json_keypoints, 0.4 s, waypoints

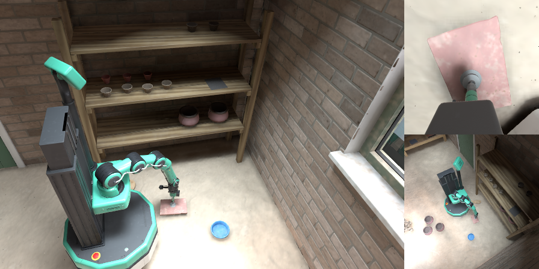R 418 180 25, -4 -6 -100, -33 -94 7, 0. Camera 226 -1022 1847, 23 71 -67, 96 -26 5
{"arm": {"points": [423.4, 186.4, 144.9, 421.7, 189.1, 24.5, 415.0, 170.3, 25.9]}}

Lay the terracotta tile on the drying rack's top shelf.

{"arm": {"points": [395.6, 227.9, 215.7, 392.7, 230.6, 95.4, 394.6, 210.7, 96.6]}}
